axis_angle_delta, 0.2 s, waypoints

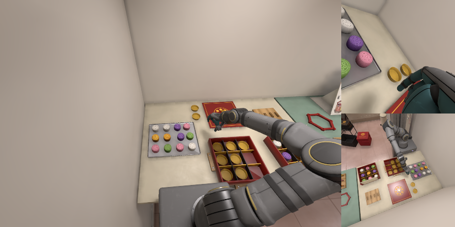R 477 -122 109, 0 1 -100, 96 29 1, 41, tips 13 3 104, 13 76 105, 5 37 62. Base. Head -5 48. Camera 18 151 732, 67 -5 -74, -8 -100 0

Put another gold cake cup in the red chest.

position: 6.6 1.0 -0.1; rotation: -0.05 -0.05 -1.00 10.5; thumb: 0.0 0.0 0.0; index: 0.0 0.1 0.0; middle: 0.0 0.0 0.0
head: -0.1 0.0
